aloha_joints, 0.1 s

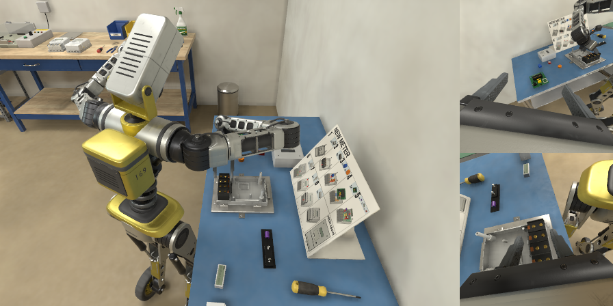R joints 89 44 -107 125 -66 103 -126, 206 -210 986, -61 -33 -72, -47 88 0, 54. L joints 56 64 -29 87 131 -79 98, 483 270 1208, 24 -90 -35, -90 -8 -42, 110. Torso joints 467. Base. Camera -453 -616 1737, 67 38 -64, 49 -87 0
[0.970, 1.118, -0.510, 1.511, 2.295, -1.377, 1.714, 1.00, 1.551, 0.769, -1.869, 2.183, -1.152, 1.792, -2.200, 0.50, 0.467, 0.000, 0.000, 0.000]

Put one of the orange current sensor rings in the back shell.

[0.972, 1.117, -0.511, 1.512, 2.293, -1.376, 1.716, 1.00, 1.550, 0.771, -1.870, 2.183, -1.153, 1.792, -2.203, 0.50, 0.467, 0.000, 0.000, -0.037]
